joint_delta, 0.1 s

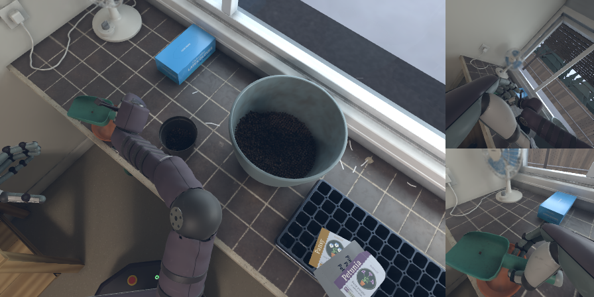R joints 9 41 25 98 -78 23 101, 740 -55 101, 5 54 -84, 92 -36 -17, 22, tips 16 20 140, 25 58 141, 7 57 141, -9 36 58, -23 36 52. L joints -15 -21 0 131 76 16 -12, 454 39 382, 26 -95 -18, -96 -28 9, 114, tips 15 24 137, 21 -109 141, 4 -109 141, -13 -110 136, -28 -111 118. Torso joints 503. Camera 213 -315 1017, 38 -8 -92, -11 -99 4

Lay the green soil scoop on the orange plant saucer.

R501500501500502500498485t504539486i495479490m498480488r500499501l500500500
